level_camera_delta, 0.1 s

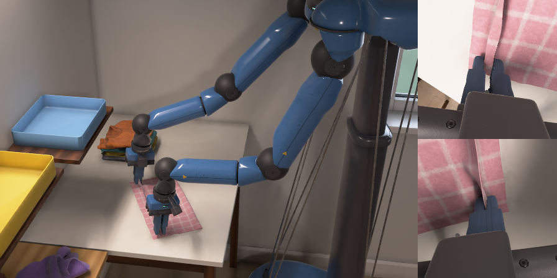R -250 1209 1741, -13 99 -5, -93 -14 -33, 2. L -152 1209 1464, -13 99 -5, 93 14 33, 11. Base. Camera 1232, 0 51 86, 100 0 0

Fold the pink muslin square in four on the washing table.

R499500500500500500517 L499500499500499500513 B500500500
